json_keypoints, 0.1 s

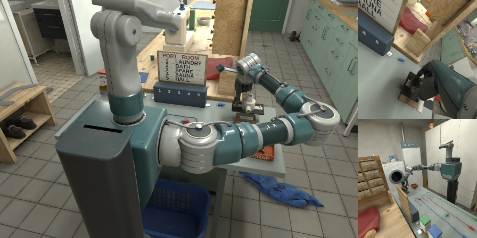R 594 -269 1006, -1 0 -100, 100 0 -1, 13, tips 14 27 124, 16 67 125, 7 44 65, -10 41 59, -22 41 53. Base. Camera -380 -223 1558, 80 18 -58, 22 -97 0
{"arm": {"points": [594.3, -268.8, 1126.4, 577.0, -268.7, 1006.5, 610.2, -268.8, 1006.3], "thumb": [14.3, 27.0, 123.6], "index": [15.6, 66.7, 125.3], "middle": [6.6, 43.6, 65.5], "ring": [-9.9, 40.5, 58.6], "little": [-21.7, 40.6, 53.2]}, "base": [0.0, 0.0, 0.000]}

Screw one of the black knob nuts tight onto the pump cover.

{"arm": {"points": [593.9, -268.6, 1127.6, 579.5, -274.9, 1007.6, 608.6, -261.4, 1007.7], "thumb": [14.1, 27.6, 123.5], "index": [15.7, 65.1, 125.1], "middle": [6.6, 43.6, 65.6], "ring": [-9.9, 40.5, 58.5], "little": [-21.4, 40.6, 53.4]}, "base": [0.1, 0.1, 0.000]}
